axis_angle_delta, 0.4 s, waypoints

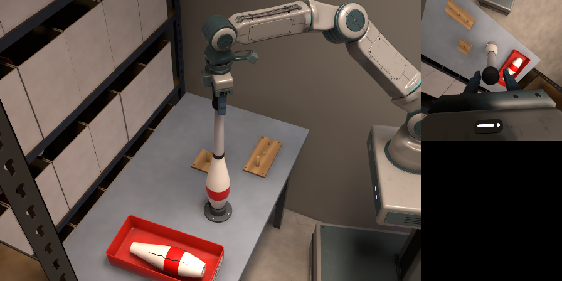R 656 106 498, -1 -1 -100, -38 92 0, 51. Base. Camera 532 1065 1325, 11 -70 -71, -99 -15 -1

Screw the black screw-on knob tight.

position: 0.0 -0.1 0.1; rotation: 0.20 -0.21 0.96 1.0; gripper: 1.1
base: 0.0 0.0 0.0
